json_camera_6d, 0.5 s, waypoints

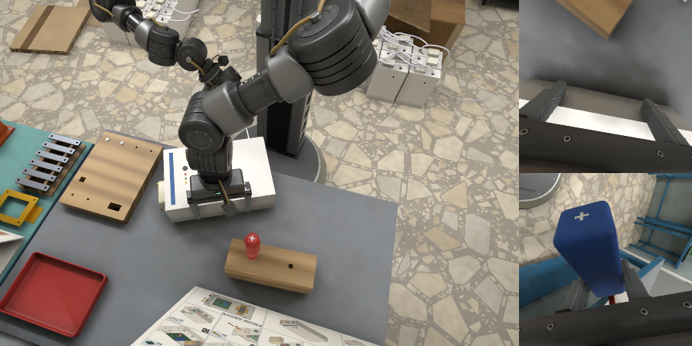R -48 -185 998, 63 64 43, 76 -42 -49, 42. L -87 86 801, 2 60 80, -99 14 -9, 109. Base. Camera 794, 0 -51 -86
{"right": {"position": [-0.048, -0.185, 0.998], "rotation": [0.136, -0.642, 0.754, 0.761, -0.419, -0.495], "gripper": 0.042}, "left": {"position": [-0.087, 0.086, 0.801], "rotation": [0.169, 0.789, -0.590, -0.985, 0.145, -0.089], "gripper": 0.109}, "base": [0.000, 0.000, 0.000]}

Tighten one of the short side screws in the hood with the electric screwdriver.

{"right": {"position": [-0.047, -0.180, 0.994], "rotation": [0.139, -0.641, 0.755, 0.760, -0.419, -0.496], "gripper": 0.032}, "left": {"position": [-0.087, 0.086, 0.801], "rotation": [0.175, 0.790, -0.588, -0.984, 0.150, -0.091], "gripper": 0.109}, "base": [0.000, 0.000, 0.000]}
